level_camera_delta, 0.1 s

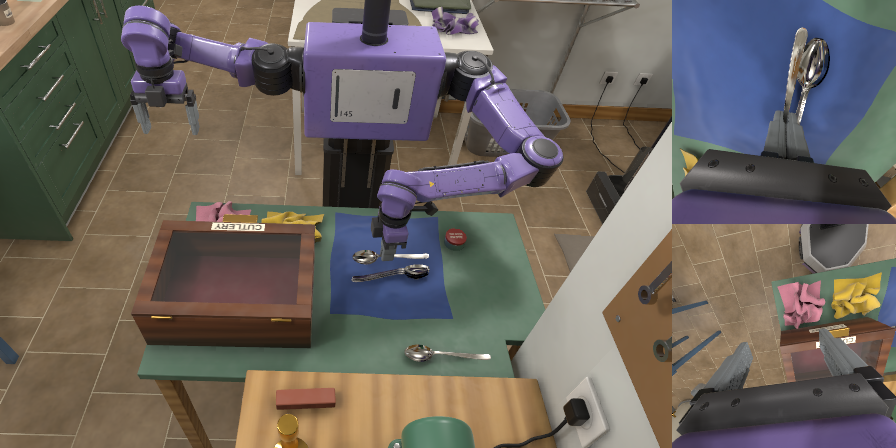R -334 620 848, 0 100 0, 100 0 0, 94. L 156 870 712, 0 100 0, 11 0 -99, 6. Base. Camera 931, 3 73 68, 100 -4 0

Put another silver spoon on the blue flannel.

R500500500 L498512500500501500494 B500500500
